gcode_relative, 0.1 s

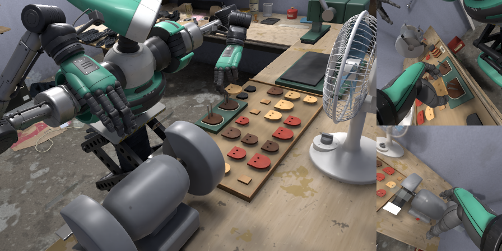R 421 -347 290, -1 0 -100, 100 0 -1, 96, tips 15 -12 123, 21 106 124, 4 106 125, -13 107 122, -28 104 102. L 377 155 106, 14 0 -99, 0 100 0, 51, tips 15 -11 124, 24 -78 125, 6 -78 125, -10 -43 56, -22 -42 51. Base. Camera 919 -663 637, -56 61 -57, 78 62 -11

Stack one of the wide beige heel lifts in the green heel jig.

T2 G91 G1 X-8.0 Y0.0 Z-0.2 A0.0 B0.0 C0.0 S36.9
